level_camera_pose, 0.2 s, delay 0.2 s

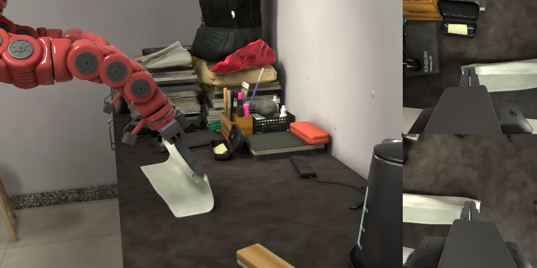R -28 382 1034, 47 87 17, 32 2 -95, 2. L -119 381 1308, 47 87 17, 32 1 -95, 2. Camera 474, -1 28 96, 100 5 0
R493596508547587517532502405002 L470595577547587517532501405002

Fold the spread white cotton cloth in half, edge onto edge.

R492605508548586516531501405006 L469605577547587516531500405002
